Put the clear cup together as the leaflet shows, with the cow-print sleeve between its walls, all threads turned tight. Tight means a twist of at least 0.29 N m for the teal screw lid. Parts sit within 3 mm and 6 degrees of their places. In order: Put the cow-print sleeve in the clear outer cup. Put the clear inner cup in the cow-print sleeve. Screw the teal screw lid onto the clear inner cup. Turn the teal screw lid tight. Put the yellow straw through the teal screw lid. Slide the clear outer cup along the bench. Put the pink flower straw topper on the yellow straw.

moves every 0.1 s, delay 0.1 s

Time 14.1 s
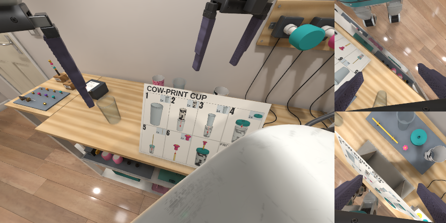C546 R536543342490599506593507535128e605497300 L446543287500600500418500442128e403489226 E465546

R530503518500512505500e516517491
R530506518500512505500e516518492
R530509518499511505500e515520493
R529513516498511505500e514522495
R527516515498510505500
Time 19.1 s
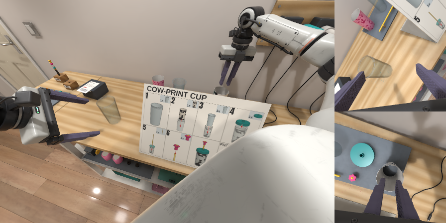C546 R571588385500600500600500491024e605534319 L429586327528571564550546427115e382515217 E465546

L484535534507478467500
L485532530506482470500
L486527526506486473497e499570499
L487522521505488477500e504566494
L489517516503491483500
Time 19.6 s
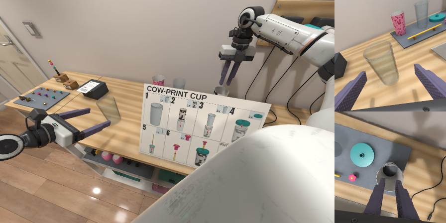C546 R571588385500600500600500491024e605534319 L421603343537545582588511454112e379545219 E465546

L493511510502495489500
hold
hold
L500500500
hold
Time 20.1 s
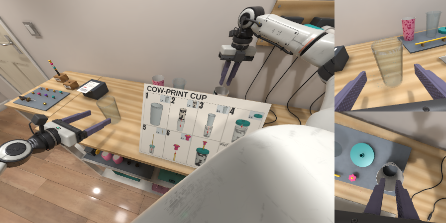C546 R571588385500600500600500491024e605534319 L419607346537538585592500460112e382562217 E465546

L500500500500500500497
R500509500 L503501506
R499522500 L507504516500500500491
R500529500 L511507526
R500529500 L514508532500499500497
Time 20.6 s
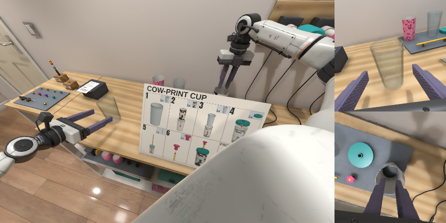C546 R571594385500600500600500491024e605534319 L421608351537538585592500460103e384563221 E465546

R500521500 L514507532
R500511500 L512506527
L508504518500500500500
R500501500500500500527 L503502509500500500460
R500500500 L500501503500500500460
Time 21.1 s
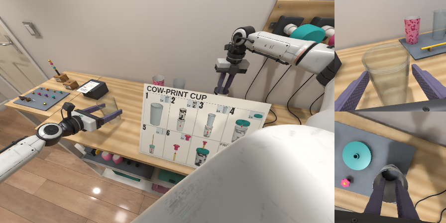C546 R571602385500600500600500491024e606536318 L427611365537538585592500460090e393568235 E465546

L500499500500500500476
hold
hold
hold
hold
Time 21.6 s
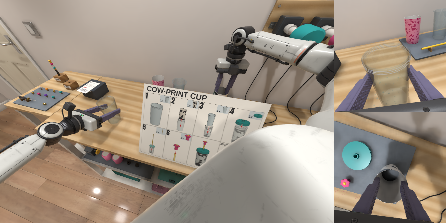C546 R571602385500600500600500491047e606536318 L427611365537538585592500460078e393568235 E465546

L500500500
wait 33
R500491500 L505497496
R500479500e499494500 L512494490
R499463500500499500500e497490501 L521494481
R497449500500498500500e493487505 L529496474
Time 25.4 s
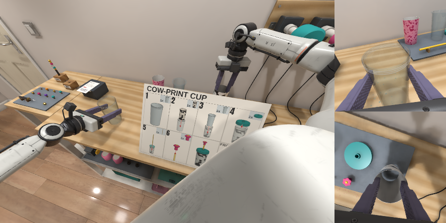C546 R571598385500600500600500491047e606535318 L430611363537538585592500460078e392565234 E465546

R486446499500497500500e488483509 L532499470
R471452499e482480513 L531500469
R456464499500498500500 L526503474
R446477499499498499500 L518505482
R441484499499498500500 L512505490
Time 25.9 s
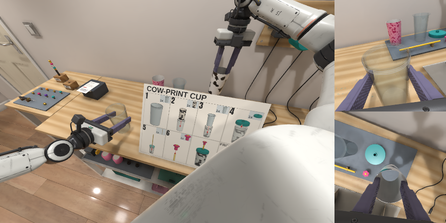C546 R559572385499600501600501495047e598526324 L445610348536537585592500461078e388542238 E465546

R440486499500498500500 L505504496500500500500
R440486499500498500500
R440486500500498501500e458481513 L500501500
R440486500500498501500
R440486499501498501500
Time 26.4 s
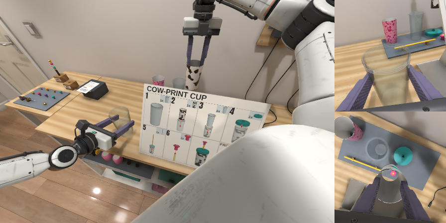C546 R526564384500600500600500499047e577516333 L448611345536537585592500461078e389541239 E465546

R440486499501498500500
R441486500500498500500
R440488497500497501500
R440490492
R442493485501498500500
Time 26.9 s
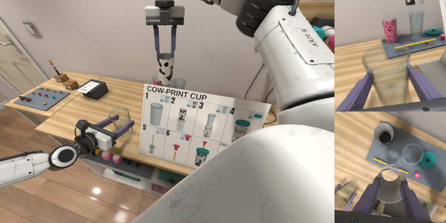C546 R493556383500600499600500503047e546510335 L448611345537537585592500461078e389541239 E465546

R444497478501498500500 L500500500
R449503470501497500500
R455508462
R461512456500498501500e492497495
R466515452500498501500
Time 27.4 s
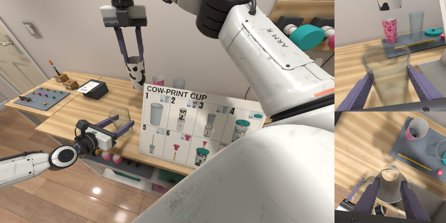C546 R464556369501600500600499507047e524509330 L448611346537537585592500461078e389541239 E465546

R471516452500498501500
R475516454499498501500
R480513463499498500500
R485509474
R491505485
